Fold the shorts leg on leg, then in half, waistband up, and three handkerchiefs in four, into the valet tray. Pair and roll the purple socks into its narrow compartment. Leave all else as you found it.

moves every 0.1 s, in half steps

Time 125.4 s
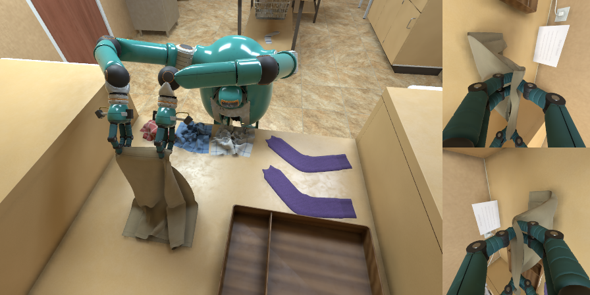C550 R414644370495573432510568572000t500492643i512507645m488508645e384610476 L450644365484573434489432427000t500508644i512491646m488492646e533605418

R507524522513500497500 L506524523511498496500
R506524523513500497500 L507524522510498498500
R507524522512500499500 L505524521510500498500
R505522521510500498500e498496504 L506524519510500498500
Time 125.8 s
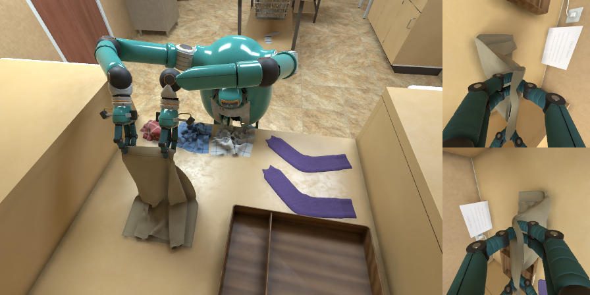C550 R415650375496579439511561578000t500492643i512507645m488508645e383611477 L451650370486578439489438422000t500508644i512491646m488492646e534606417

R506522519510498498500e498498504 L505524521513500497500
R505518516509498500500e499498502 L506520519510498498500
R504514511507500499500 L504514511
L501502503503500499500
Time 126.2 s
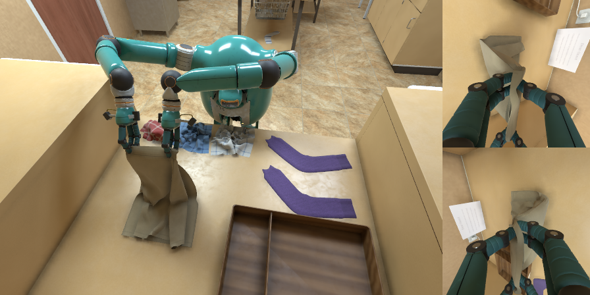C550 R416653378497582443511557581000t500492643i512507645m488508645e383610478 L452653373487582444489442419000t500508644i512491646m488492646e534608416

hold
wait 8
L502500501
hold
R502506505502500501500 L502506505502500501500
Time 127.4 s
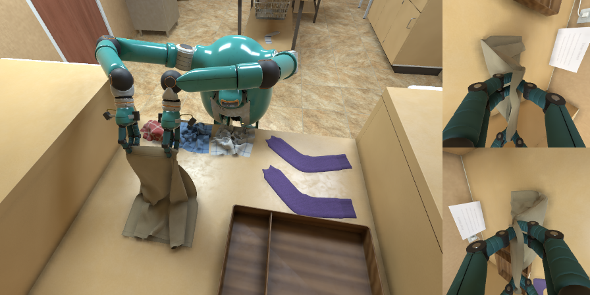C550 R416653378497582443512557581000t500492643i512507645m488508645e383610477 L452653373487582444488443419000t500508644i512491646m488492646e534608416

R506518514507500499500 L503518515507500499500
R506528523510502498500 L507526522511500496500
R507530526512502499500 L506530523513500497500
R506532528514500498500 L507532526513500497500
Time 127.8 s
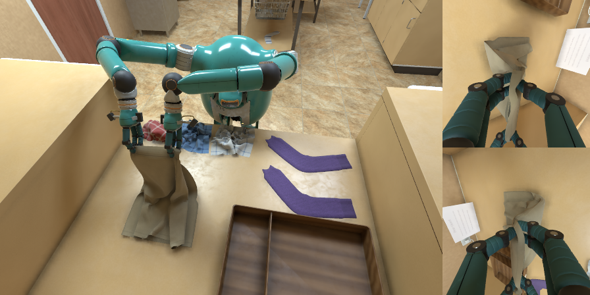C550 R417658382497585448513552585000t500492643i512507645m488508645e383611478 L453658377488586450488449415000t500508643i512491646m488492646e535609415

R506534528516500499500 L506534528514500498500
R508536529516502499500 L506536528515500497500
R508538529514502498500 L506536528515502497500
R507538530515502497500 L508538529515502497500t500482490
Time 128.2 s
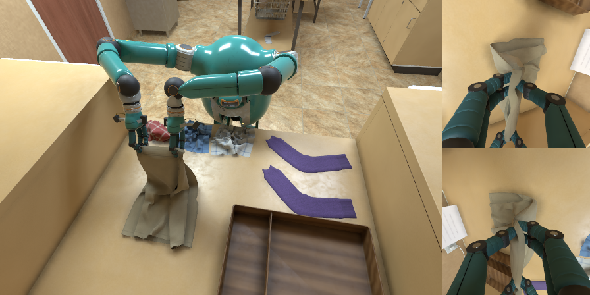C550 R419666388498591458514542590000t500492643i512507645m488508645e382612477 L455666383490591459486458410000t500508643i512491646m488492646e536613413

R507538530517500497500 L508540529517500497500e504512493
R507540530516500499500e503498495 L508540529517500497500
R507542530516502499500e502500496 L508540529515500497500
R509538531514502498500m500485493 L508540529513500496500
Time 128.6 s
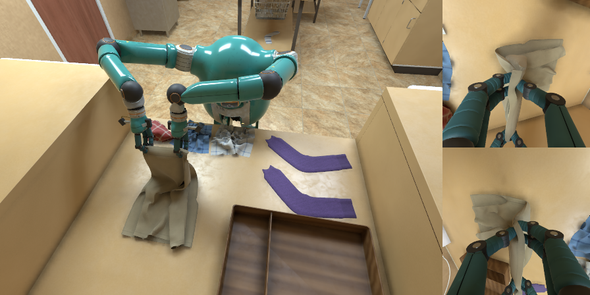C550 R420674394499595468515532594000t500493643i512507645m488508645e382613477 L456674389491595469485468406000t500507643i512491646m488492646e536616412

R509544531513500500500 L507544530513502497500
R507544530512500499500 L507544530513502497500
R507542530512502499500 L506544528511500496500
R507542530512502499500 L505544530511500496500
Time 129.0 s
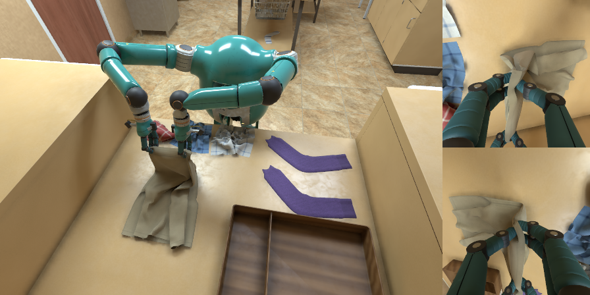C550 R422683401499597477516523596000t500493643i512507645m488507645e382615477 L458683395493597478484477404000t500507643i512491646m488492646e537621410

R507544530512500499500 L507544530513500497500
R508544529513500497500 L506544528513502497500
R506544528512502499500 L506544528511502496500
R506544528512502499500 L505544525511500496500
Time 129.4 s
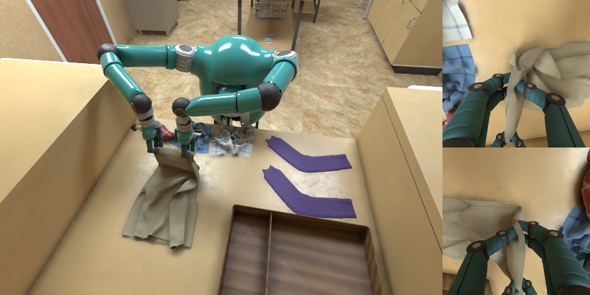C550 R424694409500599486517513598000t500493643i512507645m488507645e381618475 L460694403496599487483486402000t500507643i512490646m488492646e536626409

R505542525510500498500e502506492 L505542525510500498500
R504542522510500498500 L504542522510500498500
R504540522509500500500 L505542521508500497500
R504540522508500502500 L503540520508500497500
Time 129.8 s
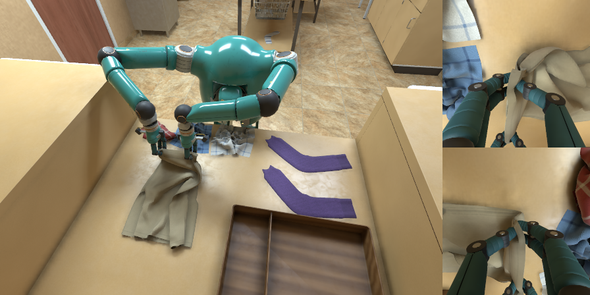C550 R425702413501600493517507598000t500493643i512507645m488507645e381620474 L461702407497600493483493402000t500507643i512490646m488492646e536632408

R503540520506500501500 L503540520508500497500
R504538518507500499500 L504540518508500497500
R505536516507500499500 L505536516506500496500
R504528511504500500500 L503528513
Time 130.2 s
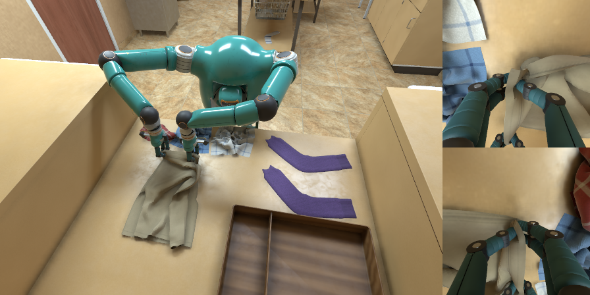C550 R426710418500600498517502598000t500493643i512507645m488507645e381624472 L461710411499600499483499402000t500507643i512490647m488492646e535637408

L501514507503500499500
R499504502
L501500498500500500500
hold
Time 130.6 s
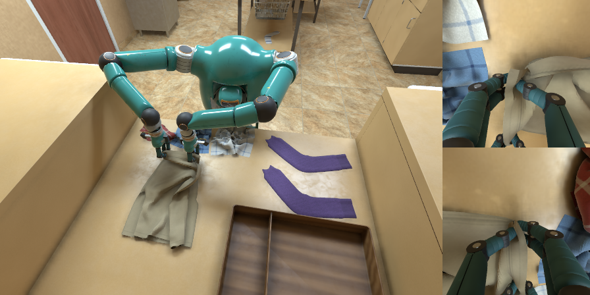C550 R426713419500600499517501598000t500493643i512507645m488507645e381624471 L462713413500600500482500402000t500507643i512490647m488492646e535638408

R500502504t500514493i500488494m500488494 L501500503t500486492i500515492m500513493
R501500512t500501498i500499498m500499498 L502498510t500498498i500504497m500502498
R502494514t500491502i500508501m500508501 L503494513t500509502i500495499m500494500
R503488513t500478503i500520501m500520501 L504488511t500521503i500483500m500482501
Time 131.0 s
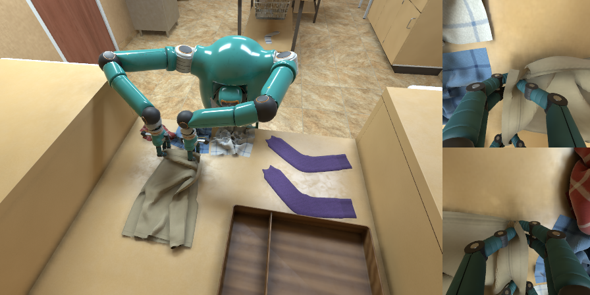C550 R426712421500600500517500598006t500488643i512511645m488512646e381624473 L462712415500600500483500402007t500512644i512488646m488488646e535638408

R503484508t500473503i500525501m500525501 L503484508t500526502i500477500m500477500
R502482505i500517501m500517501 L502480505t500519501i500482500m500483500
R500480500t500493500i500507500m500507500 L502478501t500507500i500492500m500492500
R498478499 L503478499i500499500m500499500
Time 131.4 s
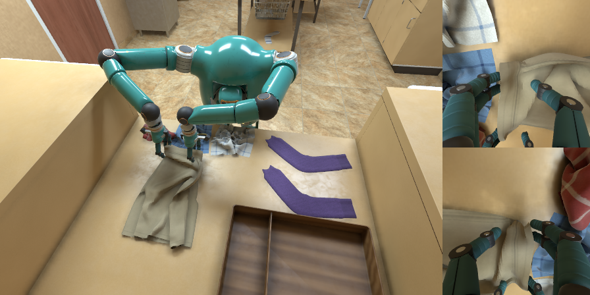C550 R426708422500600499517501598048t500466645i512531646m488531647e380623474 L463708415500600500483500402047t500533645i512468646m488469646e536635408

R500476500t500502500 L503478499
R500474500t500502500 L504476500t500499500
R500472500 L505472498
R500472500 L506470496
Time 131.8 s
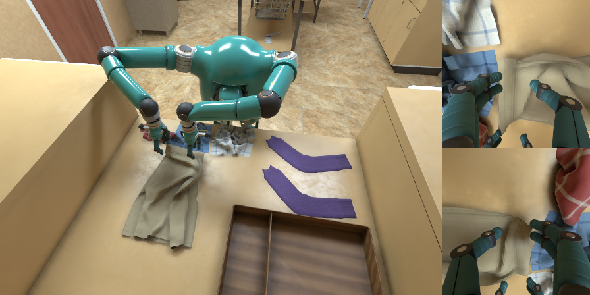C550 R426702422500600499517501598045t500468645i512531646m488531647e380621476 L464702415500600500482500402045t500532645i512469646m488469646e537632407

R501472498 L508470497
R499472497e502486505 L510472498
R500470500e504482504 L508470497
R500468500 L508470497
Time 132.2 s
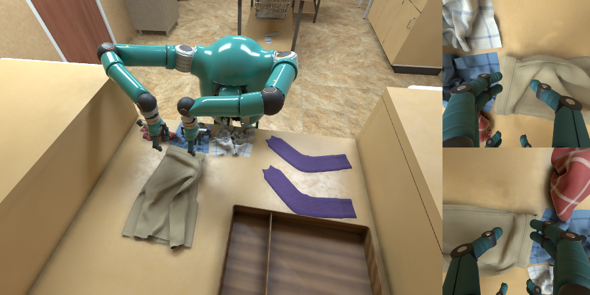C550 R426696422500600499517500598045t500468645i512531646m488531647e381618477 L466696415500600500483500402045t500532645i512469646m488469646e540629407

R500470500 L508470497
R499472497 L508470497
R499478497 L506478496
L503490499
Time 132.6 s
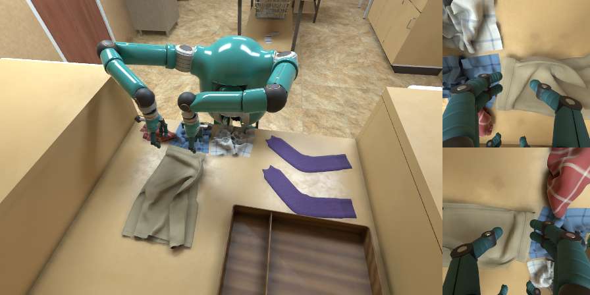C550 R426690421500600499518501598045t500468645i512531646m488531647e381616479 L467690414500600500483500402045t500532645i512469646m488469646e541626407

R500498500
L500500500
hold
B500500504
B500500514
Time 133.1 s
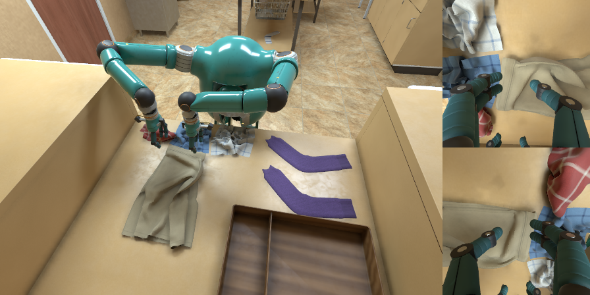C550 R427690421500600499517500599045t500468645i512531646m488531647e381616478 L468690414500600500483500401045t500532645i512469646m488469646e542625407

B500500530
B501500545
B501501557
B501501565
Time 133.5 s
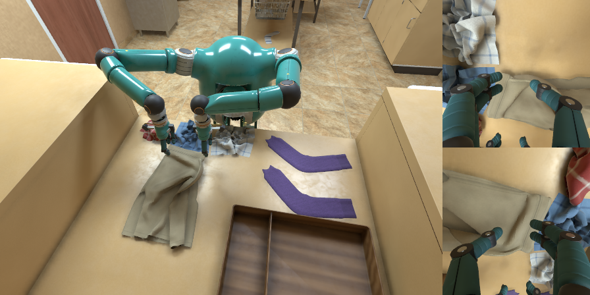C550 R440691409500600500503500600045t500468645i512531646m488531647e385616462 L481690408500600500497500400045t500532645i512469646m488469646e554625411

B501501571
B501500572
B501500569
B501500562
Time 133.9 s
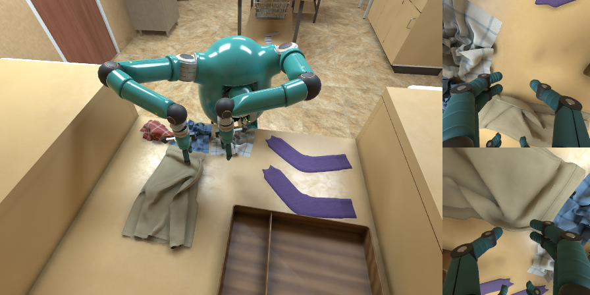C550 R462690396500600500482500598045t500468645i512531646m488531647e398616436 L503690403500600500518500402045t500532645i512469646m488469646e573625421

B500501552
B500501540
R499500502500500500500 B500500525
R499500502
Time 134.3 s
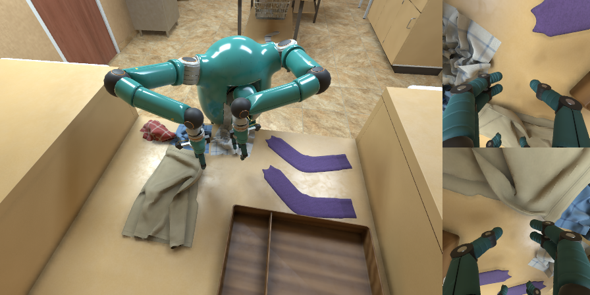C550 R474690391500600500471500596045t500468645i512531646m488531647e407616422 L514690403500600500529500404045t500532645i512469646m488469646e584625430

hold
hold
hold
R497500496500502500500t500499500i500501500m500501500 L502500501
